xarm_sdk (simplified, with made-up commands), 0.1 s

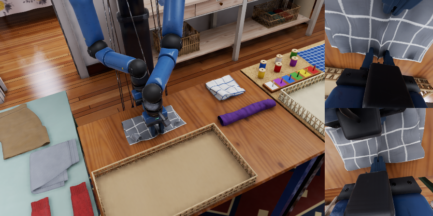R 401 -11 39, 22 6 -97, 24 -97 0, 2. L 506 13 15, 0 0 -100, -24 97 0, 32. Base. Camera 1243 -28 872, -71 7 -70, 17 98 -7
right.set_servo_cartesian([401.4, -11.3, 39.2, -179.9, -13.0, 13.7])
right.set_gripper_position(20)
left.set_servo_cartesian([505.9, 13.1, 14.6, -179.9, 0.1, -166.1])
left.set_gripper_position(286)
base.move(0.0, 0.0, 0.0)

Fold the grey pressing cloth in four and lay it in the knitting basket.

right.set_servo_cartesian([402.1, -11.4, 38.8, -179.8, -12.9, 13.7])
right.set_gripper_position(13)
left.set_servo_cartesian([505.1, 13.3, 8.9, -179.9, -0.2, -166.1])
left.set_gripper_position(280)
